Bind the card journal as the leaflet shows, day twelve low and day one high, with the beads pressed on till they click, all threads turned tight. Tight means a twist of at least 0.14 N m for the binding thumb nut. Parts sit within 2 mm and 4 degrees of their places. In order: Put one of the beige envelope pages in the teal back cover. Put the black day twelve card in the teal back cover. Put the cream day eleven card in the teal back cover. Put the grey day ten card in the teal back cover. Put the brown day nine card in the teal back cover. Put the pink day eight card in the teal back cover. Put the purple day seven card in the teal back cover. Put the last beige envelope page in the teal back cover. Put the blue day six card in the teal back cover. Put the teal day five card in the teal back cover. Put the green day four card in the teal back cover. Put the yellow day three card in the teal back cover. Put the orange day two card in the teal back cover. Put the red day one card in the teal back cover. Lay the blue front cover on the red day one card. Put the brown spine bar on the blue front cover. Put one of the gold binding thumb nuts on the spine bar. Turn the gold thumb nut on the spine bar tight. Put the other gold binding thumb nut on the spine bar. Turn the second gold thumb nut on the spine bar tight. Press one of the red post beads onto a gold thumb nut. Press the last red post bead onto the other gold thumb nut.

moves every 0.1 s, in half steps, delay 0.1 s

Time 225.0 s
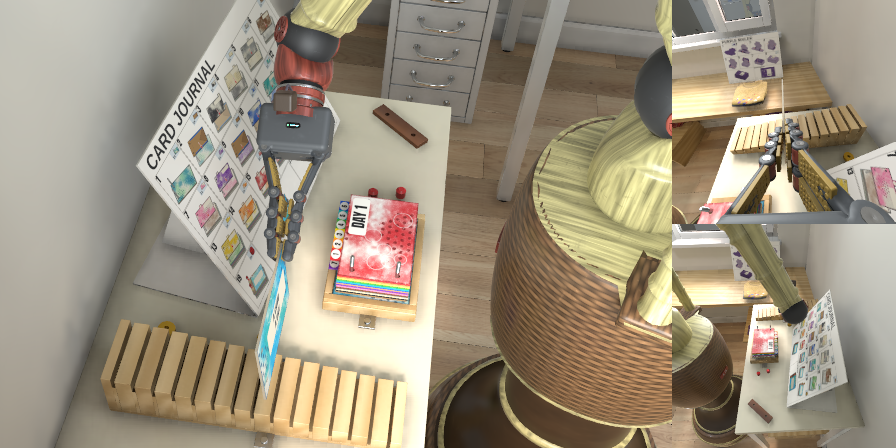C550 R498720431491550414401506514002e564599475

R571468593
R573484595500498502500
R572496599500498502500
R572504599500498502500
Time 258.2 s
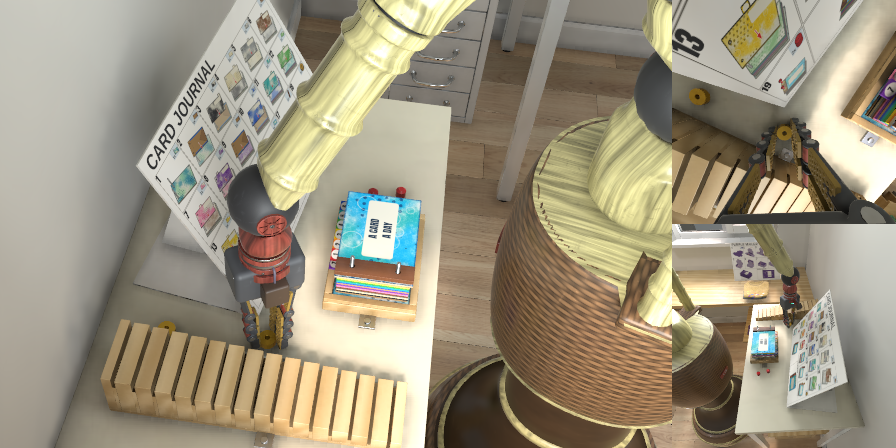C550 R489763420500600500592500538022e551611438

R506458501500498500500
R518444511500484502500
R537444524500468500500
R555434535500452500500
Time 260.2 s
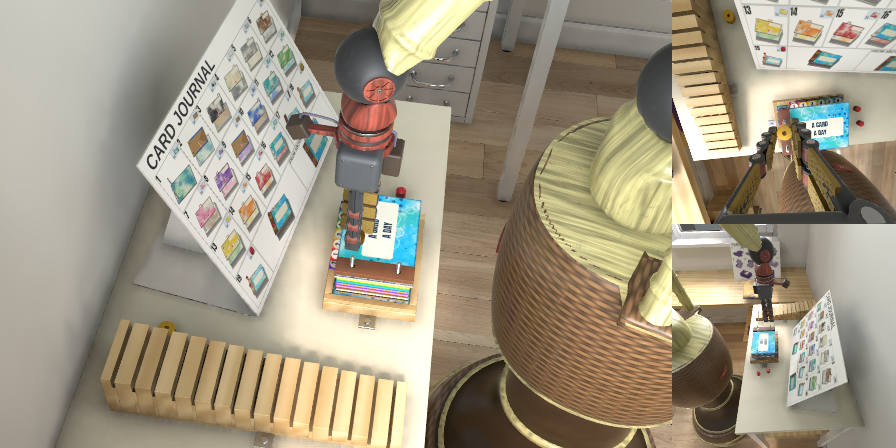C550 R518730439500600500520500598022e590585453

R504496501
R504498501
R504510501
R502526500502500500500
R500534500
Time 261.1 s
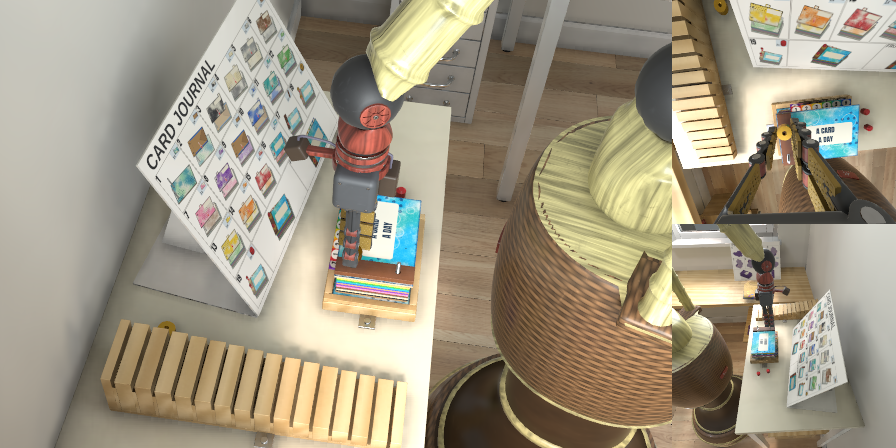C550 R518739439500600500520499598022e583589452

R504520501
R504518501
R504512501500506500500
R504504501500544500500
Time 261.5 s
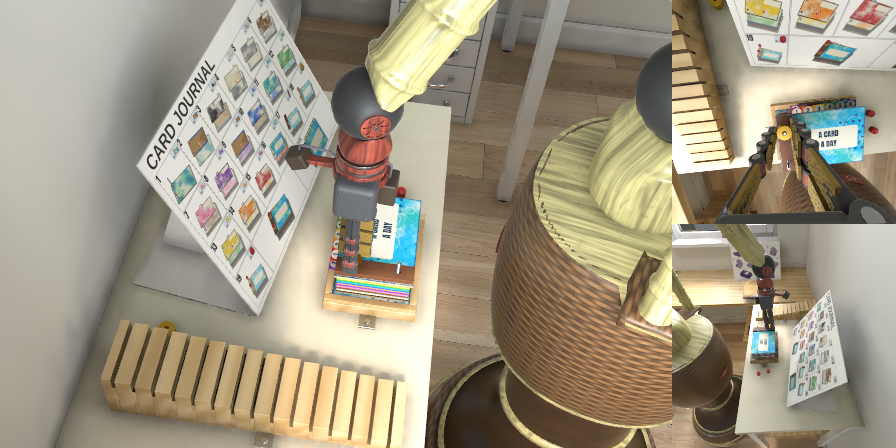C550 R518743439500600501522499598022e580591451

R504500501500588502500
R504500501500614502500
R504500501500620500500
R504500501500622500500
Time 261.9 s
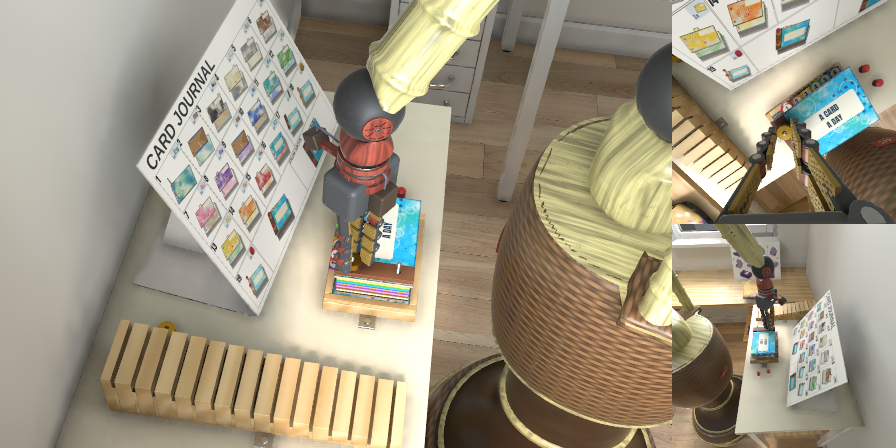C550 R518743439499600501581500559021e580591451

R504498501500622500500
R504498501500622502500
R504498501498622501500
R504498501498620501500
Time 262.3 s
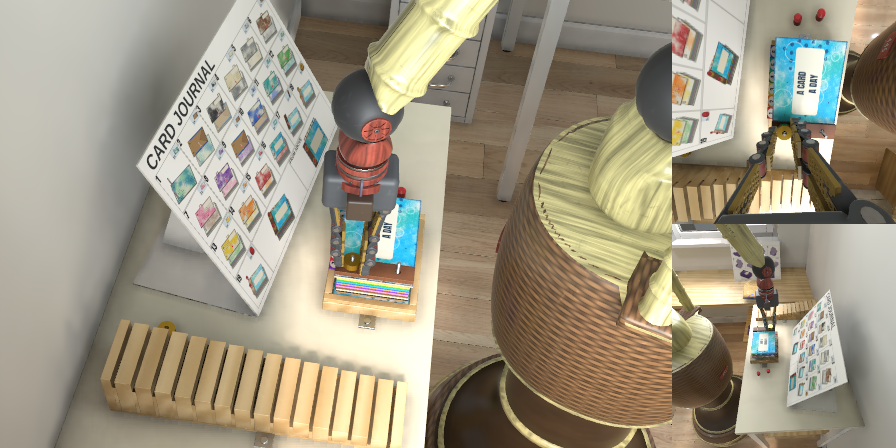C550 R518743440500600501597501476021e580591451

R504498501500620502500
R504498499500620500500
R506498500500620502500
R506498500498620501500
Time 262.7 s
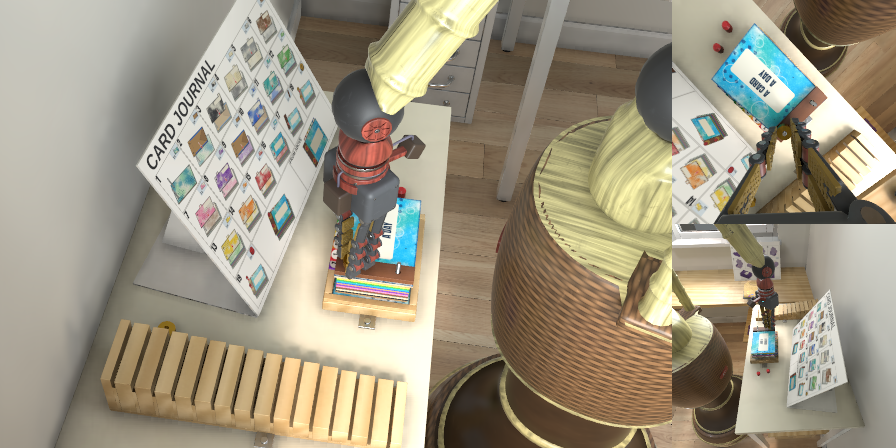C550 R518743440500600501544501410021e581591451

R506498500498620501500
R504498499498620501500
R504498499500620502500
R504498499498620501500
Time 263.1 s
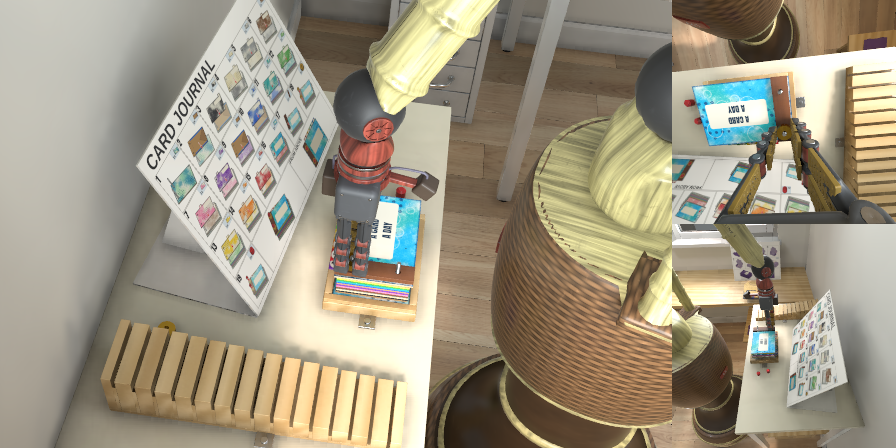C550 R518743440499600502460501408021e581591451

R504498499498620501500
R504498499498620501500
R504498499498620501500
R502498499498620501500
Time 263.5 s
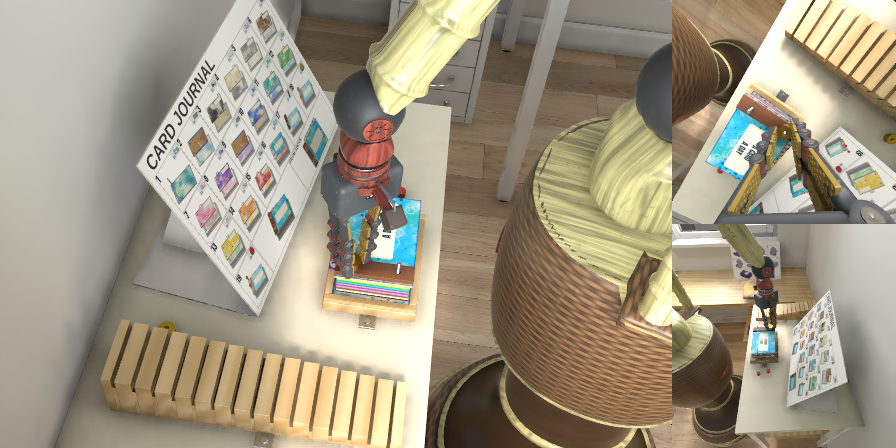C550 R518743439500600501404500471021e581591451

R502498499500620502500
R502498499500620502500
R502498499500620502500
R502498499500620502500
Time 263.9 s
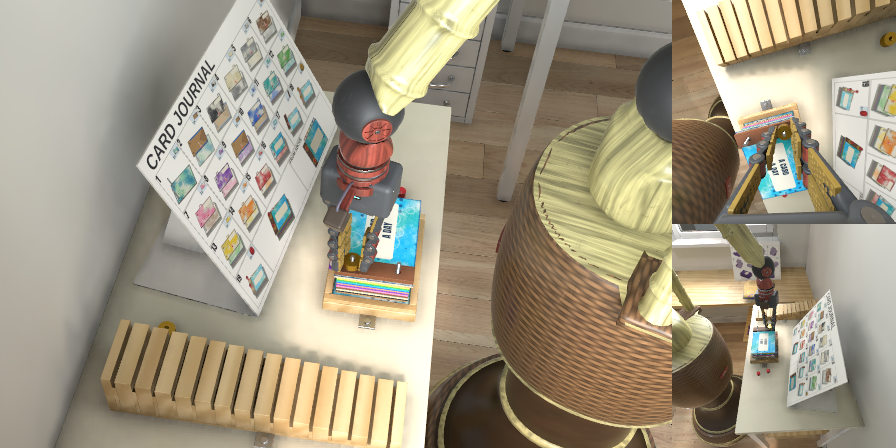C550 R518743439500600501416499554021e580591451

R502498499500614502500
R502498499500576502500
R502498500500532502500
hold
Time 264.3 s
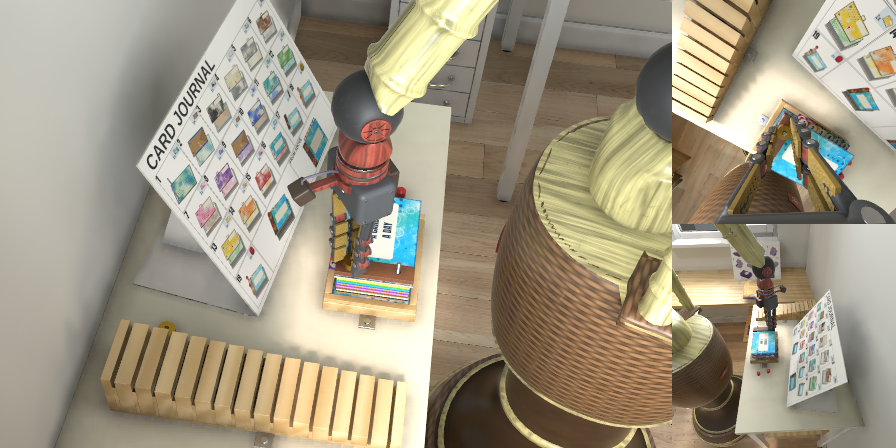C550 R518743439500600501457499590021e580591451

hold
R502498499500500500510
hold
hold
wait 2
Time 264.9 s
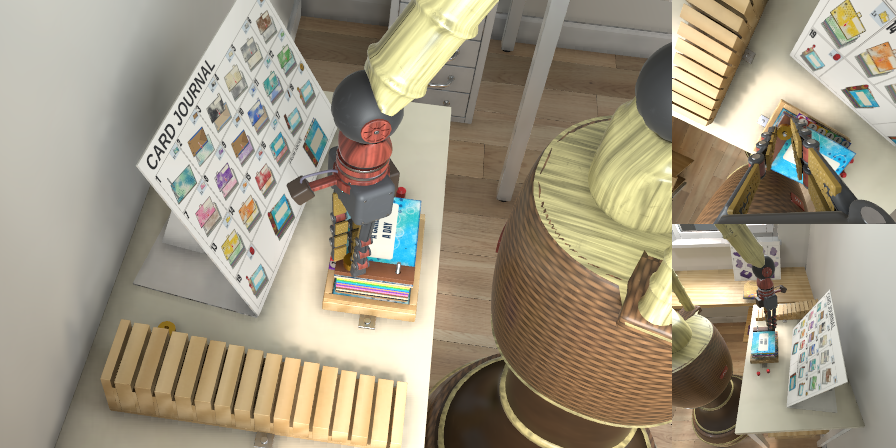C550 R518744439500600501458499591028e580591451

R503496503
R503496503500494500500
R503498503500454500500
R504500501500408500500
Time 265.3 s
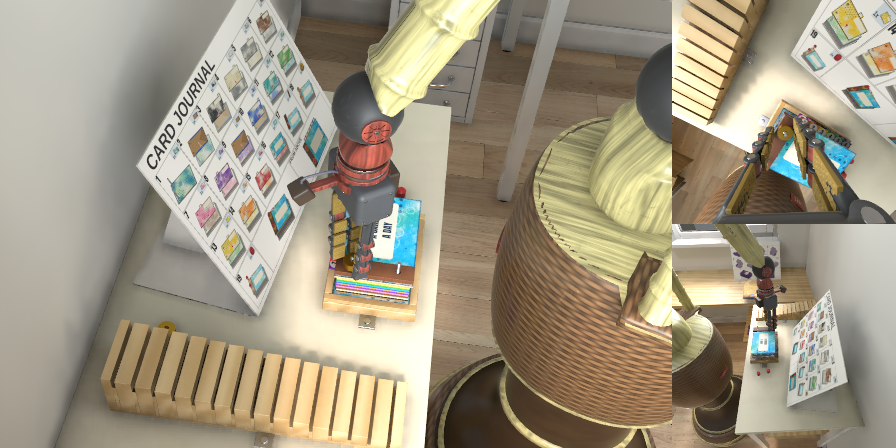C550 R518744439500600501454499589032e580591451

R504498501500382500500
R504496501500376498500
R503496503500376498500
R503498503500376498500
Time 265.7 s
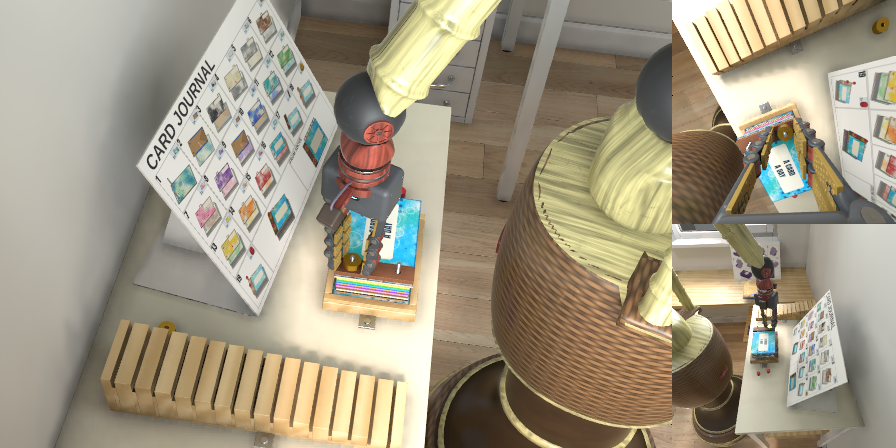C550 R519744439500600501403500525032e580591451

R501498502500376500500
R501496502500376500500
R501496502500376498500
R501496502500376498500
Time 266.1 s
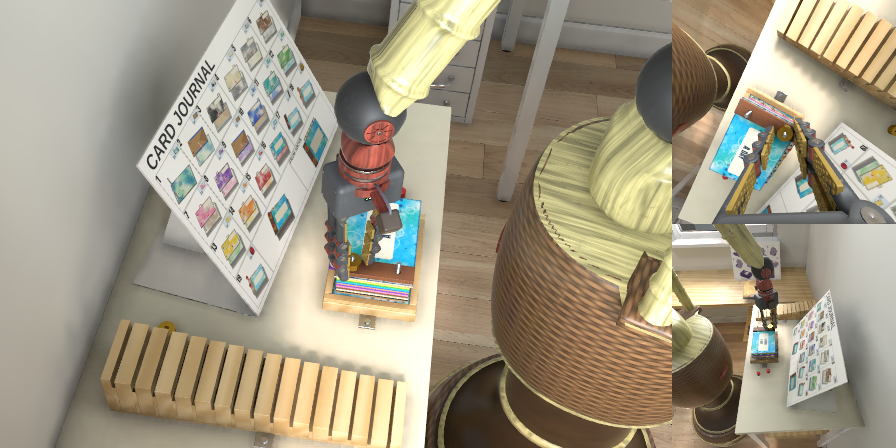C550 R519744440499600501420500440032e580591451

R502498500500376498500
R502496500500376498500
R502496500500376498500
R502496500500378500500
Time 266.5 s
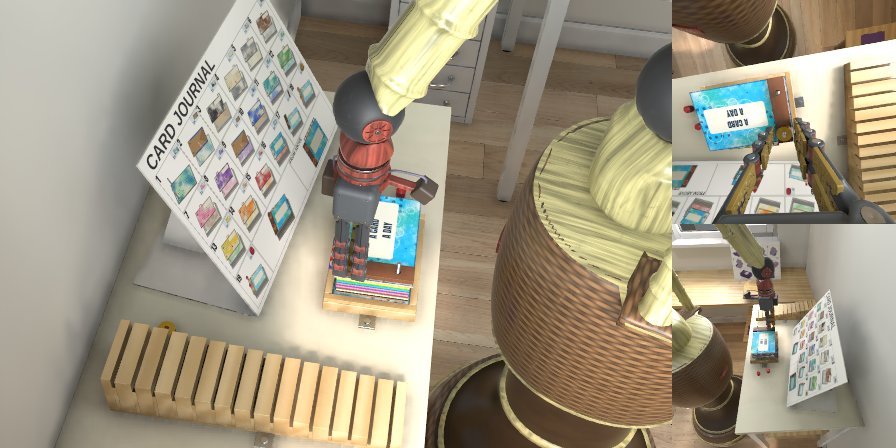C550 R518744440500600501497501400032e579591451

R502498500500378500500
R502498500500376498500
R502498500500376498500
R500496500500376500500
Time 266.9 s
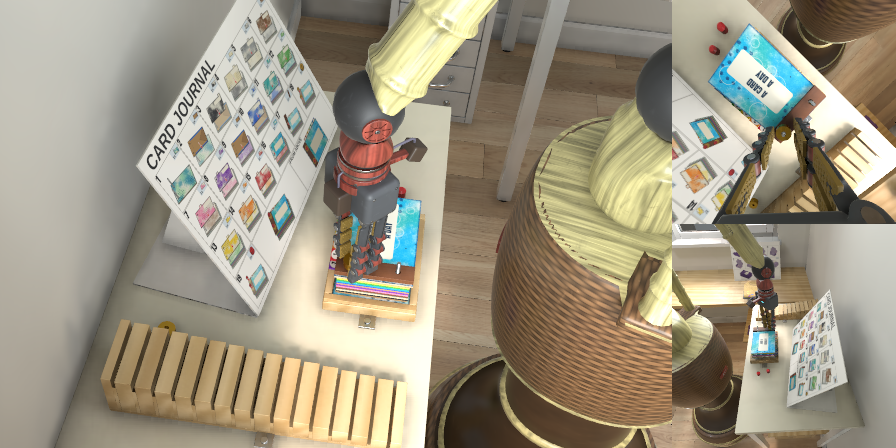C550 R518744439500600501576500435032e579591451

R502496500500376500500
R502496500500376500500
R504498501500376498500
R502498500500382498468
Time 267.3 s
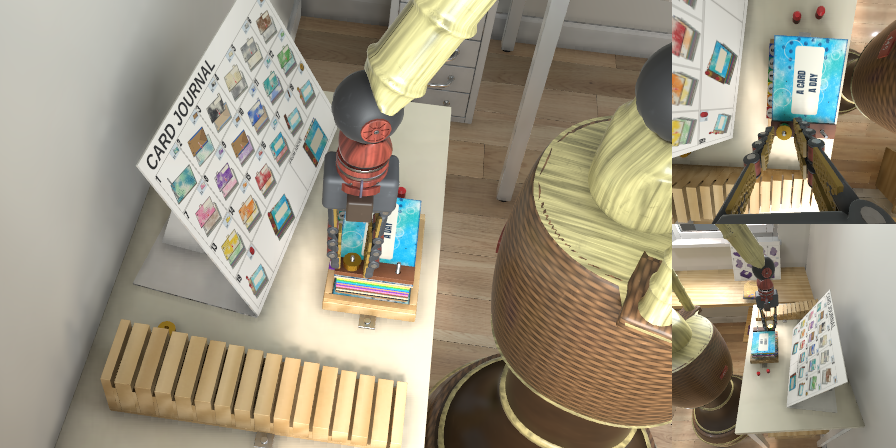C550 R518744439500600501598500519032e579590451

R502496500500420500500
hold
R504496501
R504498501500500500500
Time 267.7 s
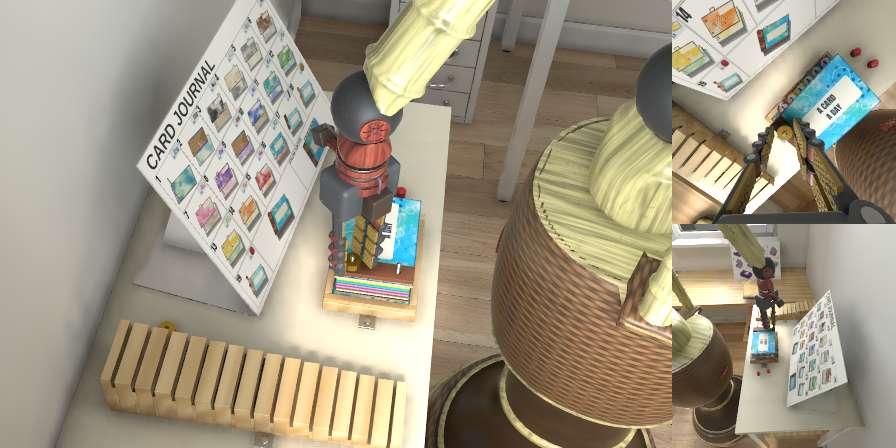C550 R518744439500600501579500561030e579590451

hold
hold
hold
R502498500500506500500
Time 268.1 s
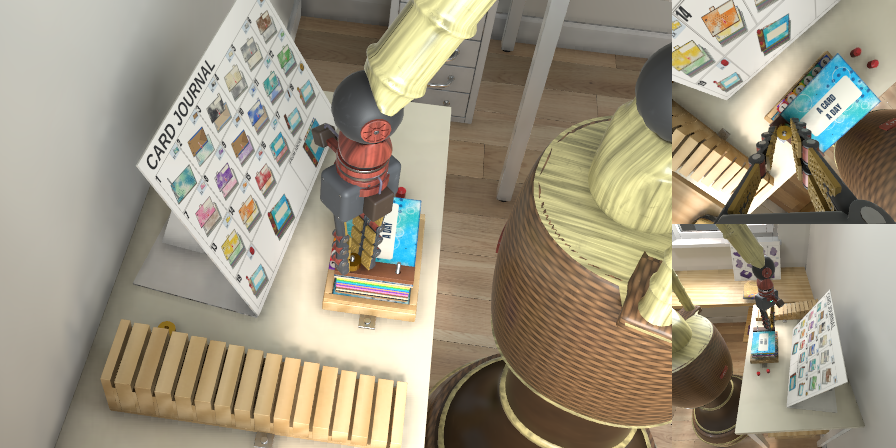C550 R518744439500600501579499561021e579590451

R502498500500544500500
R502498500500590502500
R502498500500616502500
R501498502500622502500
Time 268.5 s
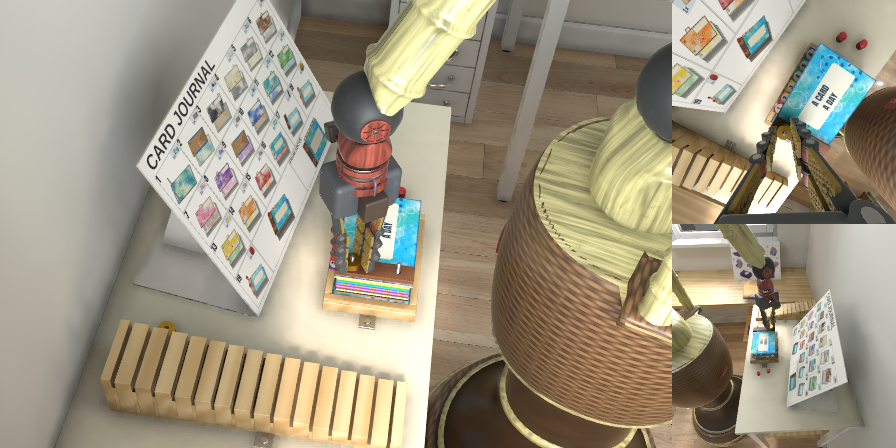C550 R518744439500600501597500523021e579590451

R503498503500622502500
R503498503500622502500
R503498503500622502500
R504498501500622502500
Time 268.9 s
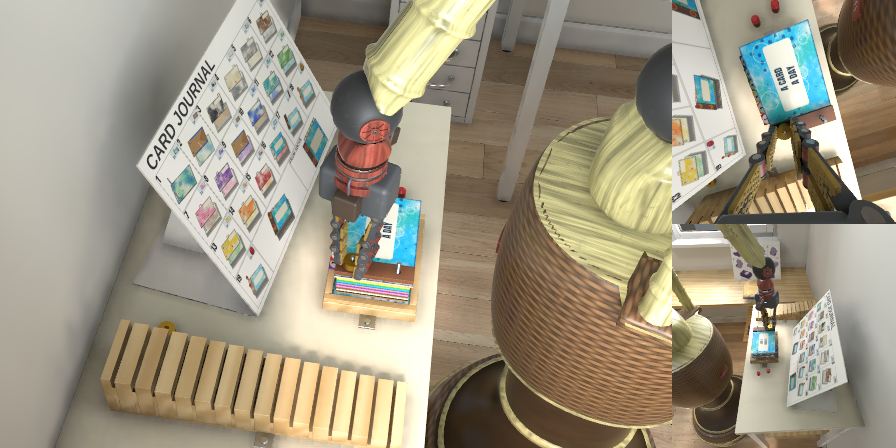C550 R518744439500600501580500439021e579590451

R506498501500622502500
R506498501500622502500
R506498501500622500500
R506498500500622500500
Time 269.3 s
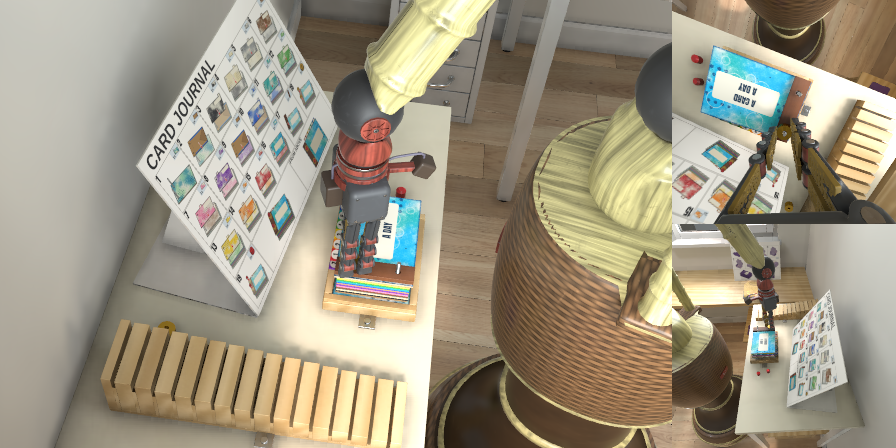C550 R518744440500600501504501400021e579590451

R506498500500622500500
R506498500500622502500
R506498500500622502500
R506498500500622502500
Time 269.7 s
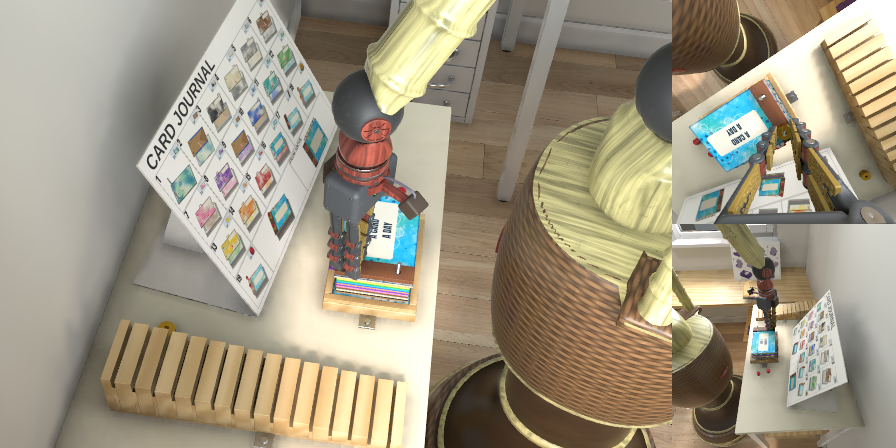C550 R518744440499600501425500434021e579590451

R504498499498622500500
R505498497498622501500
R505498497500622502500
R505498497500622502500
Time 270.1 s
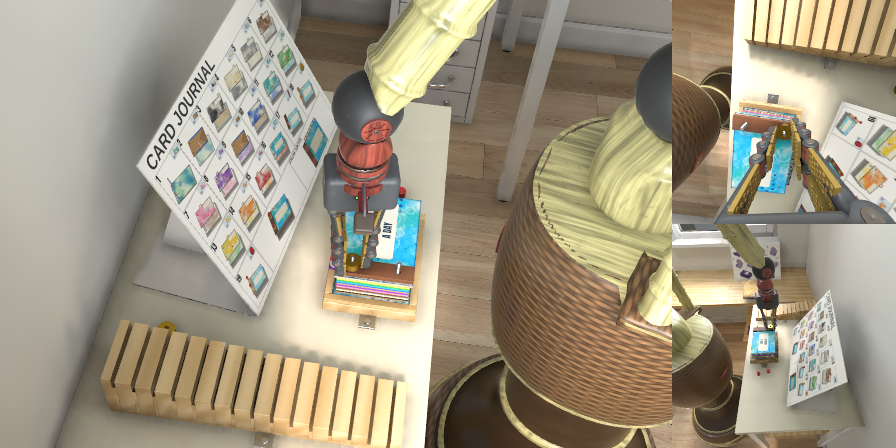C550 R518744440500600501401499516021e579590451

R503498497498622501500
R502498499498616501500
R502498499500578502500
R502498499500532500500
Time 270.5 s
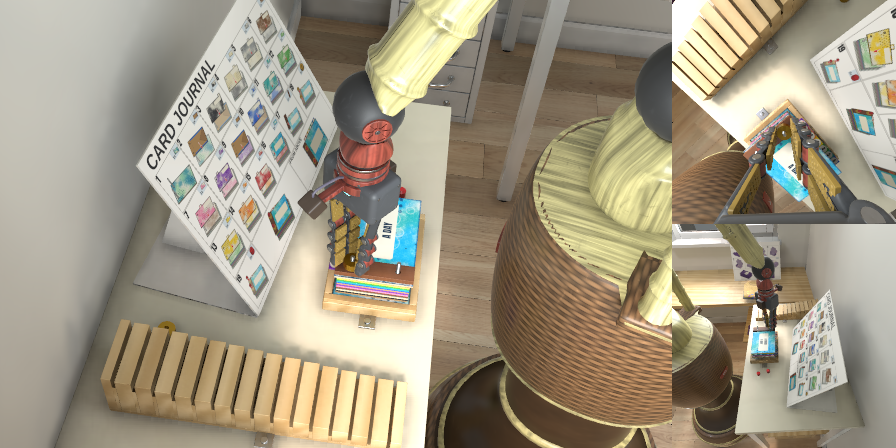C550 R518744439500600501445499584021e579591451

R502498499500506500500
hold
hold
R502498499500500500510
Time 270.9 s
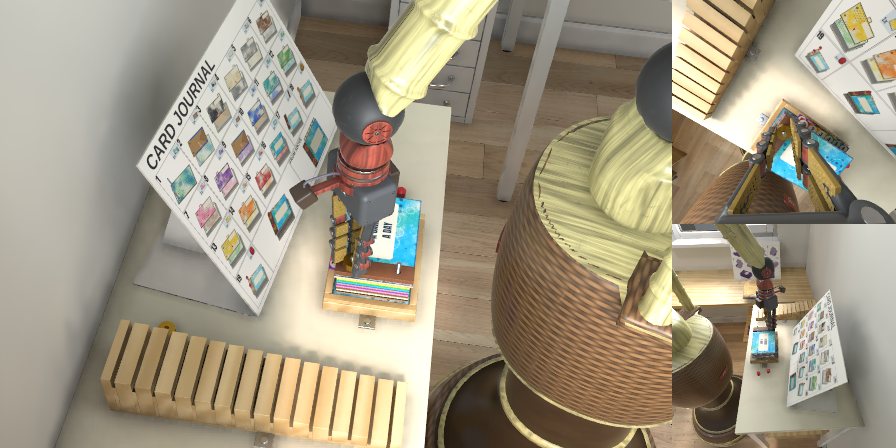C550 R518744439500600501451499587021e579591451

hold
hold
Re516514502
hold
hold
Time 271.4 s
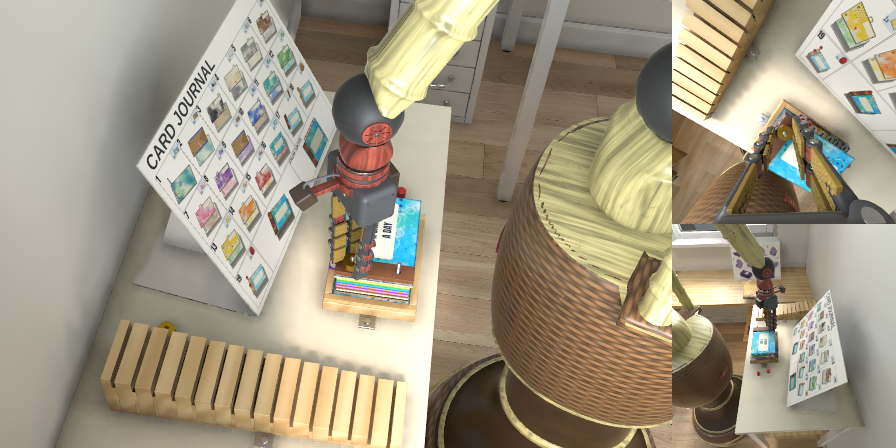C550 R518744439500600501451499587032e580592451

R503496503498494500500
R502496500500454500500
R502496500500408500500
R504496501500384500500
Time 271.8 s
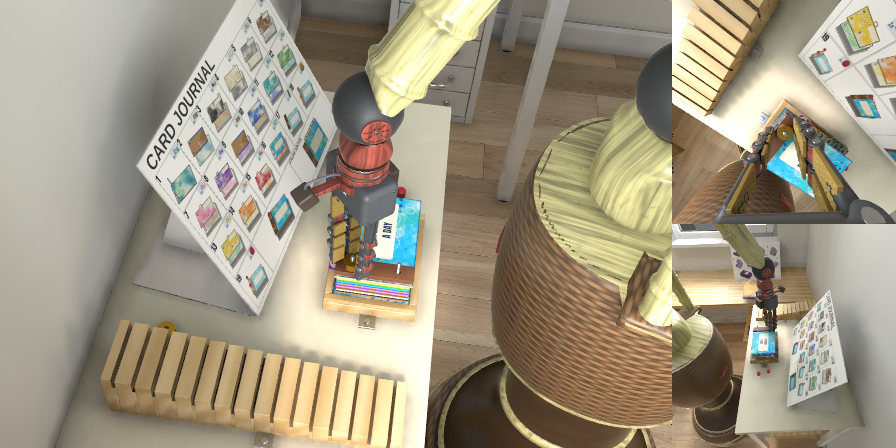C550 R518744439500600501433499575031e580591451

R503496503500380498500
R503498503500378498500
R501498502500378498500
R503498503500378500500
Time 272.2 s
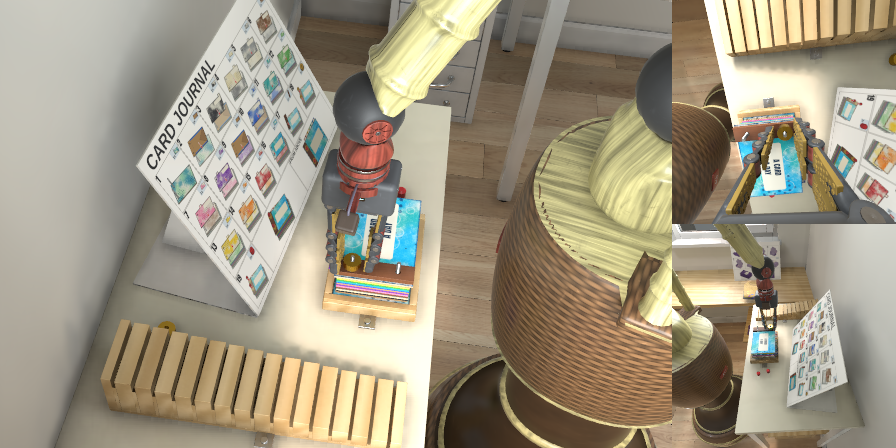C550 R518744439500600501400500497031e580591451

R503496503500378500500
R504496501500378498500
R500496500500378498500
R500498500500378498500
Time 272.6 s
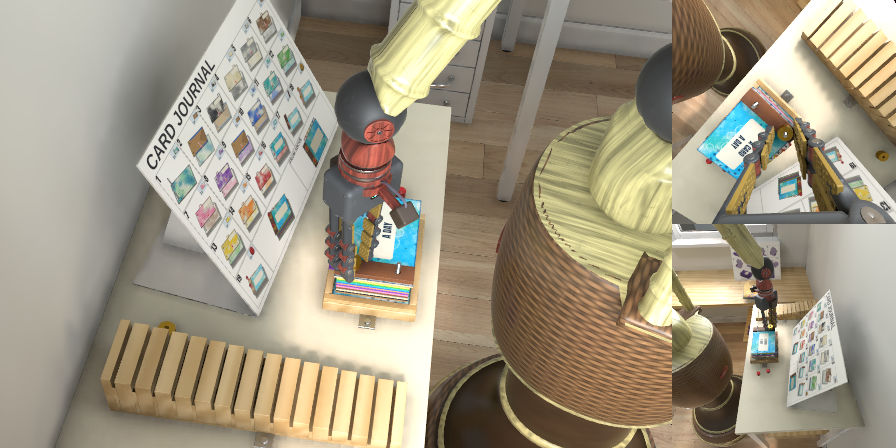C550 R519744440500600501439501421031e580591451

R500496502500378500500
R501496502500376500500
R501496502500378500500
R502498500500378498500
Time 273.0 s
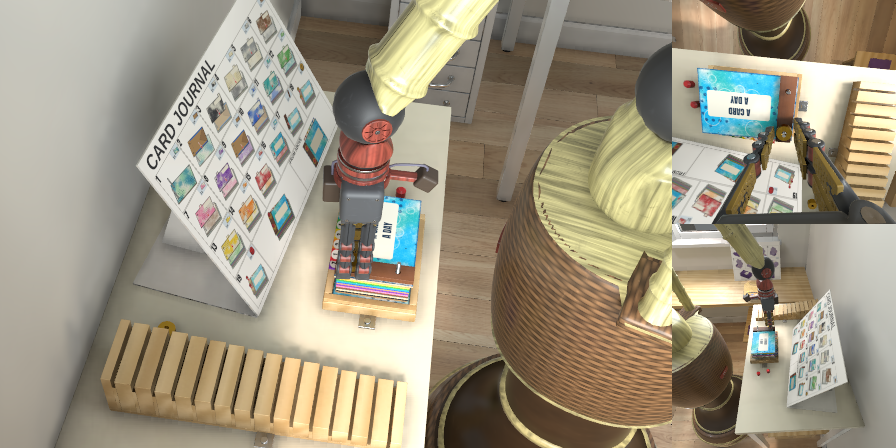C550 R518744440500600501523501403031e580591451

R500496500500378498500
R500496498500378498500
R502496500500378500500
R504498501500378500500
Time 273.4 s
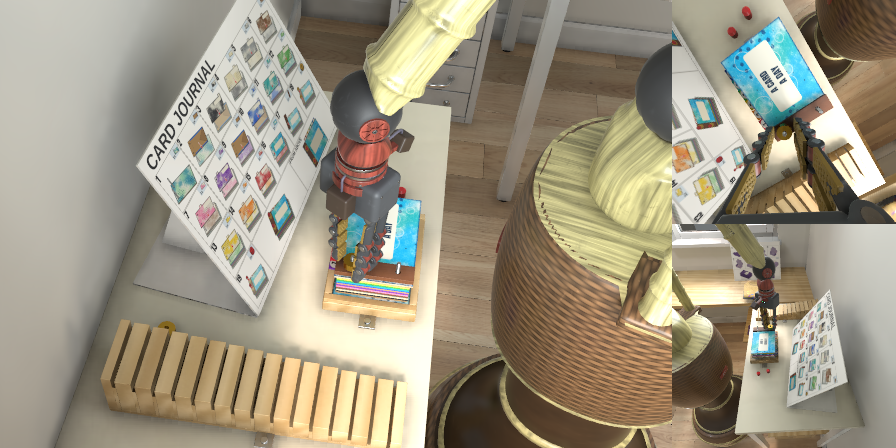C550 R518744439500600501590500456031e579591451

R504498501500378500500
R502498499500378500500
R502496499500382500468
R502496500500422500500
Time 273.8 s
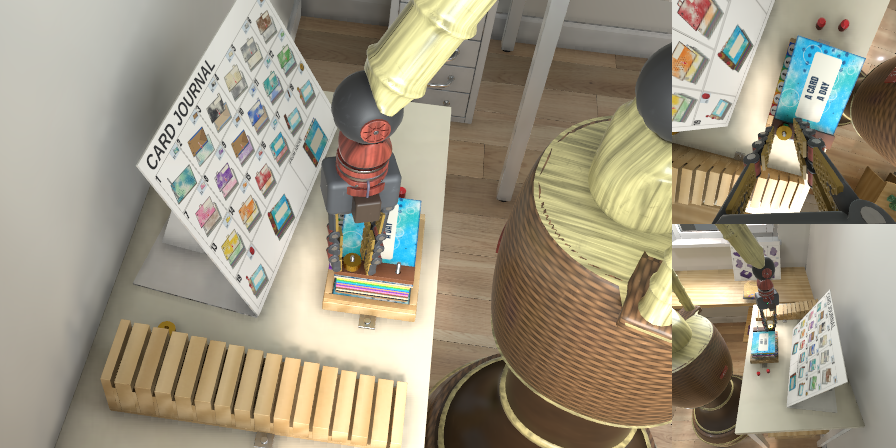C550 R518744439500600501591500541031e579591451

R504496501500468500500
hold
hold
hold
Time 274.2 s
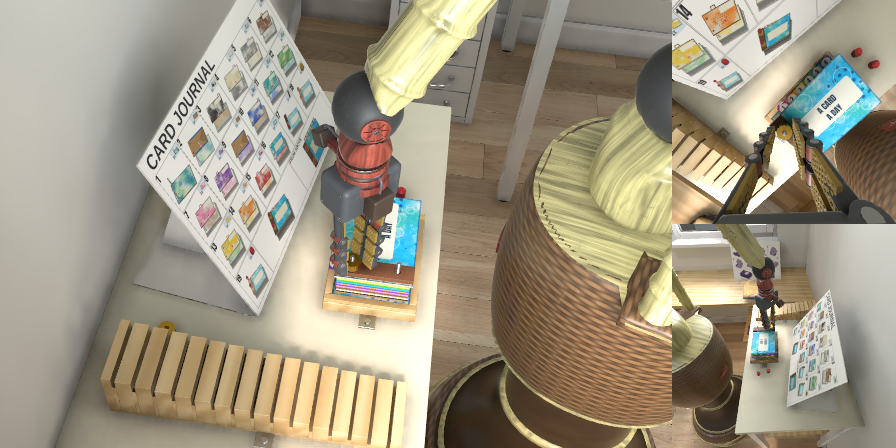C550 R518744439500600501578500562022e579591451

hold
hold
R502498500500506500500
R500498500500544500500
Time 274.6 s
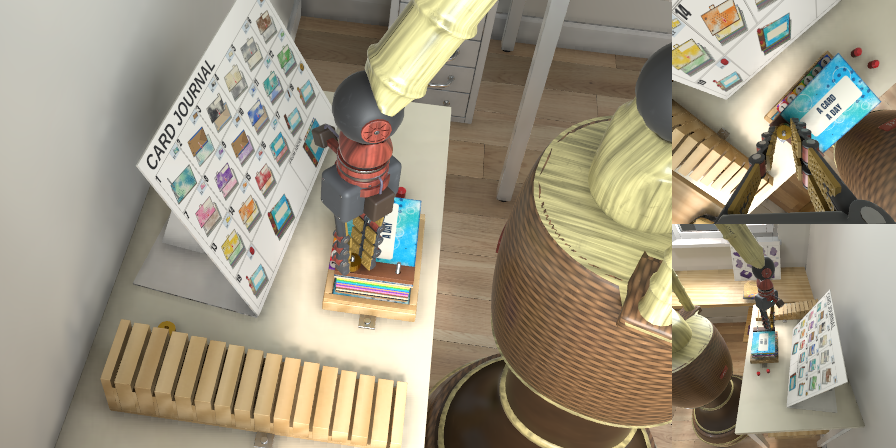C550 R518744439500600501579500562021e579591451

R500498502500590502500
R501498502500616502500
R501498502500622502500
R501498502500622502500
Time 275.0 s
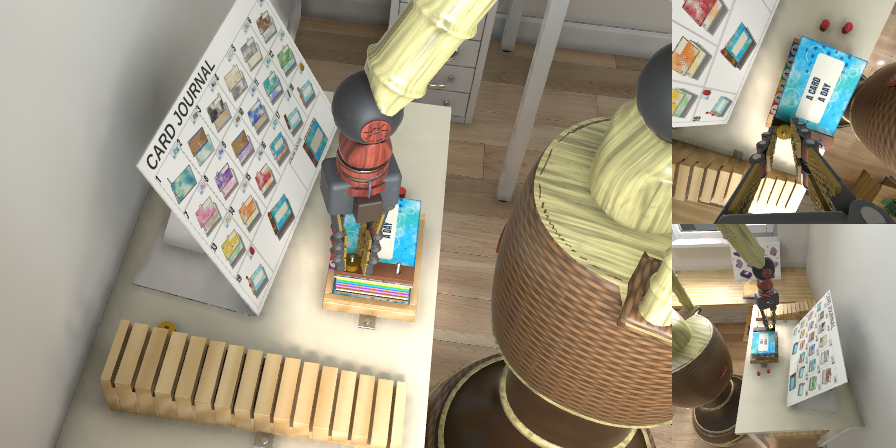C550 R518744439500600501600500502021e579591451

R503498503500622502500
R503498503500622502500
R505498503500622502500
R506498501500622500500
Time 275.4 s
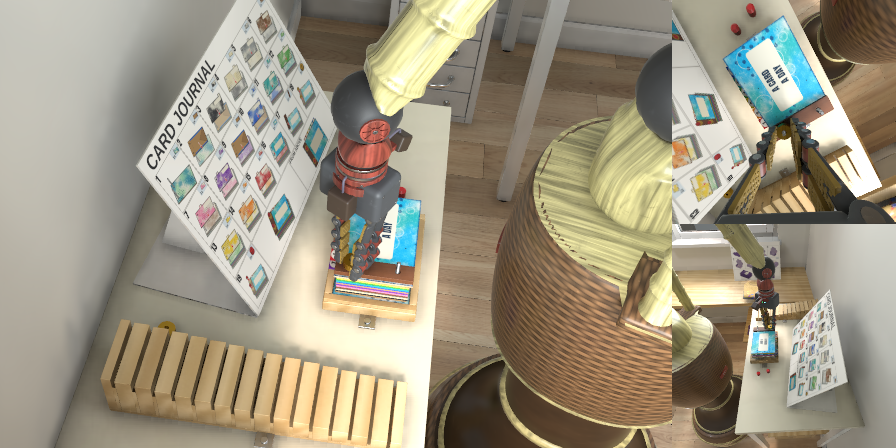C550 R518744439500600500565500424021e579591451

R506498501500622500500
R506498501500622500500
R506498501500622502500
R506498500500624502500
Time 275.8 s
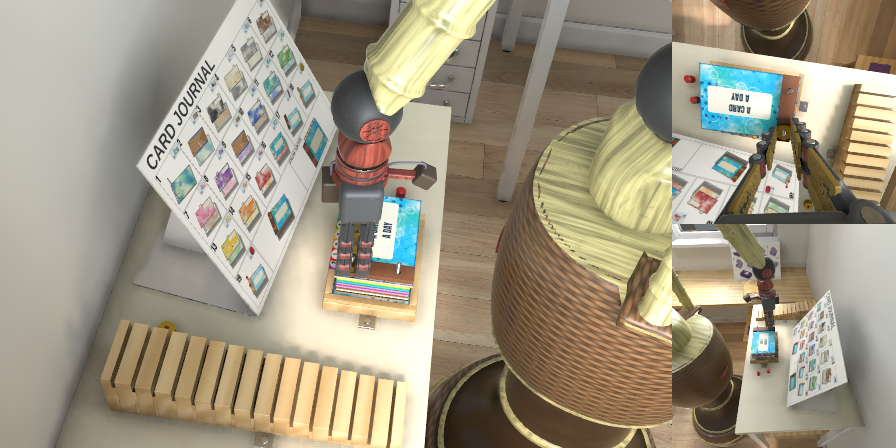C550 R518744440500600501483501401021e579591451

R506498500500622500500
R506498500500622500500
R506498500500622502500
R507498498500622502500
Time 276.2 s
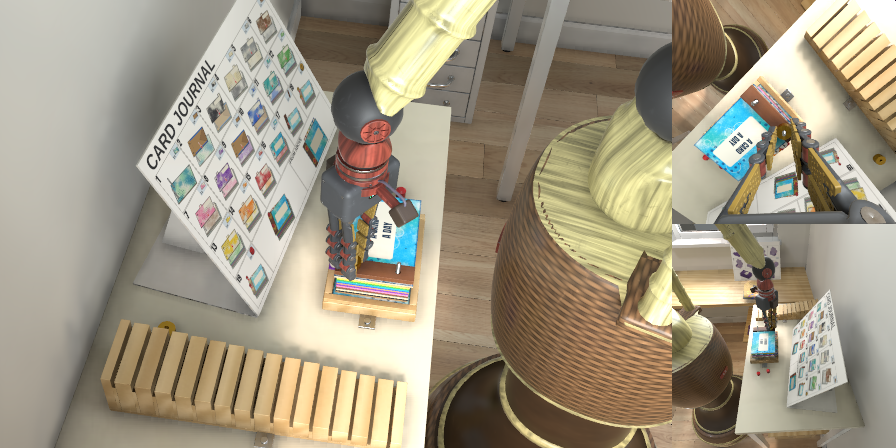C550 R518744440500600501413500451021e579591451

R507498498498622501500
R505498497498622501500
R505498497498622501500
R505498497500622502500
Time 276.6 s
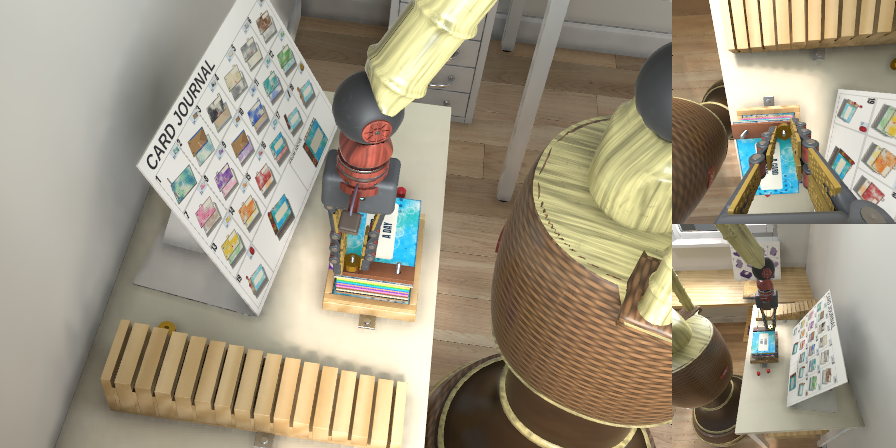C550 R518744440500600501407500536021e579591451

R503498497500618502500
R503498497500578502500
R503498497500532502500
hold
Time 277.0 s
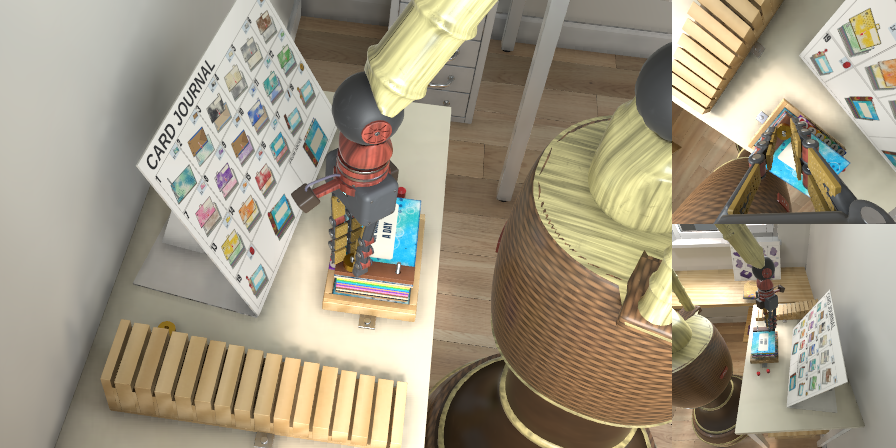C550 R518744440500600501449499586021e579591451

hold
R502498499498500500510
hold
hold
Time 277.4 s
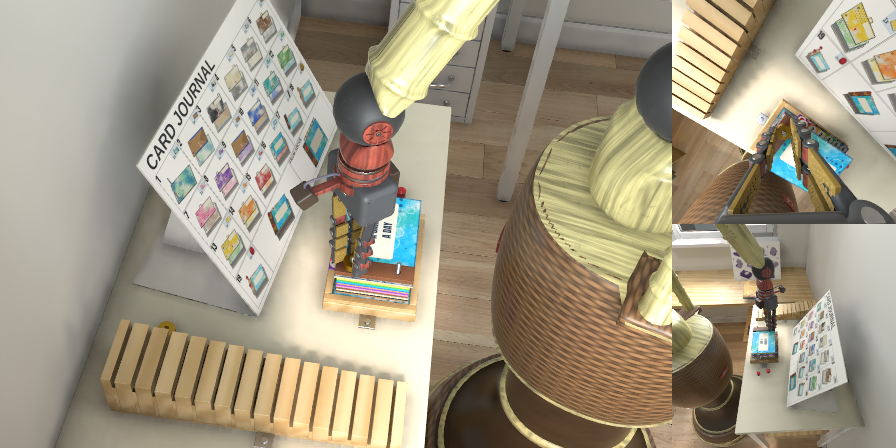C550 R518744440500600501451499587021e579591451

Re514512502
Re514512502
hold
R503496503500494500500
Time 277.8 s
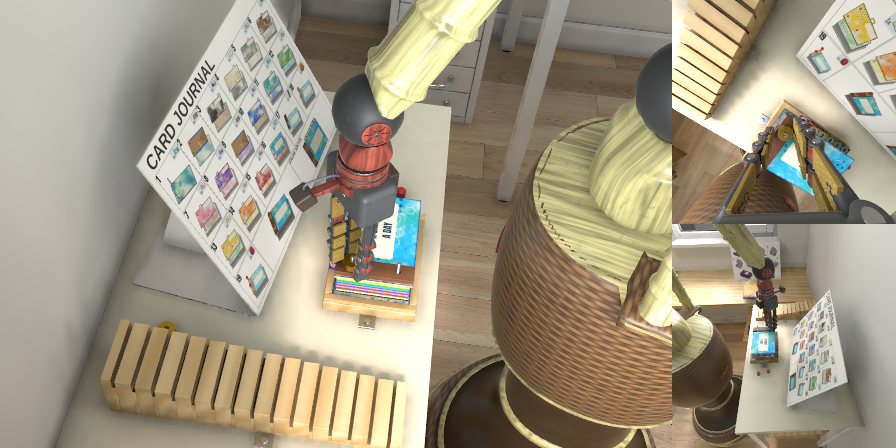C550 R518744439500600501450499587031e581592451

R502496500500456500500
R502496500500410500500
R504496501500384500500
R503496503500378500500
